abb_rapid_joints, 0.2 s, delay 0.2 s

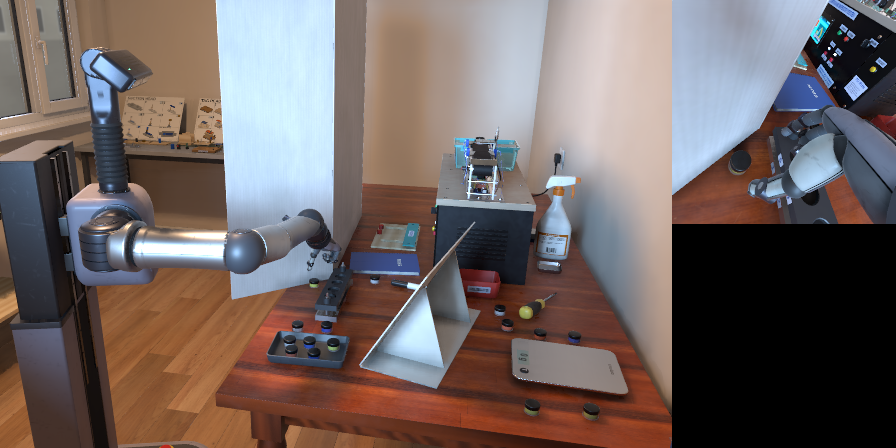R joints 90 18 84 83 86 42 -140, 533 154 79, -20 31 -93, 83 56 1, 42, tips 13 2 104, 13 77 105, 5 36 62, -8 34 55. Torso joints 644. Base. Camera 419 -1288 676, 10 94 -32, 99 -10 1
MoveAbsJ [90.2,17.6,84.5,82.8,85.8,42.3,-139.6], vmax, fine, tool0;
g_MoveTo 42.4;
Set_thumb [13.1,1.5,104.5];
Set_index [13.0,76.9,105.4];
Set_middle [5.5,36.1,62.2];
Set_ring [-8.2,34.1,55.2];
Set_torso [644.4];
Set_base [0.0,0.0,0.0];

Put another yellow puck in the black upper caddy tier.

MoveAbsJ [88.3,14.8,86.2,78.0,92.5,44.0,-153.7], vmax, fine, tool0;
Set_thumb [13.0,1.4,104.5];
Set_index [13.1,77.1,105.3];
Set_middle [5.5,36.1,62.3];
Set_ring [-8.2,34.1,55.3];
Set_base [0.1,-0.1,0.0];
